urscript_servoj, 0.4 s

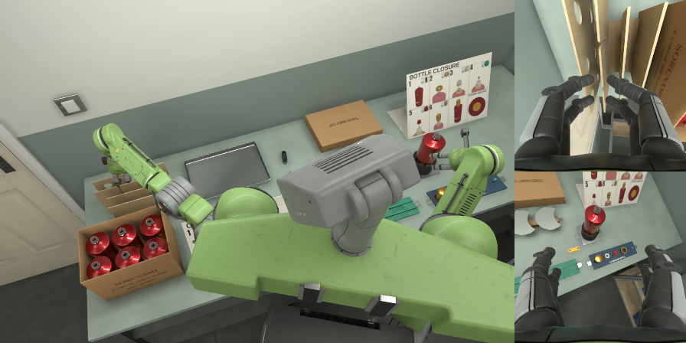R joints 25 -32 96 64 42 -105 88, 553 -374 360, 64 -14 -75, 13 -95 29, 126, tips 18 -74 147, 18 74 147, -18 74 147, -18 -74 147. L joints 60 44 31 31 34 -112 -1, 393 771 243, 8 23 -97, -91 -38 -16, 17, tips 18 17 147, 18 -17 147, -18 -17 147, -18 17 146. Torso joints 769. Base. Camera -234 78 1297, 56 16 -82, 19 -98 -6
servoj([0.4330, -0.5648, 1.6806, 1.1122, 0.7262, -1.8386, 1.5275]) # right
rq_move(0) # right
set_thumb([0.018, -0.074, 0.147]) # right
set_index([0.018, 0.074, 0.147]) # right
set_middle([-0.018, 0.074, 0.147]) # right
set_ring([-0.018, -0.074, 0.147]) # right
servoj([1.0554, 0.7642, 0.5342, 0.5398, 0.5923, -1.9499, -0.0165]) # left
rq_move(220) # left
set_thumb([0.018, 0.017, 0.147]) # left
set_index([0.018, -0.017, 0.147]) # left
set_middle([-0.018, -0.017, 0.147]) # left
set_ring([-0.018, 0.017, 0.146]) # left
set_torso([0.769])
set_base([0.000, 0.000, 0.0000])

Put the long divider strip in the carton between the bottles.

servoj([0.4348, -0.5665, 1.6813, 1.1134, 0.7275, -1.8393, 1.5269]) # right
servoj([1.0340, 0.8490, 0.4110, 0.4700, 0.5001, -1.8336, 0.0551]) # left
rq_move(219) # left
set_ring([-0.018, 0.017, 0.147]) # left
set_base([0.000, 0.000, 0.0001])
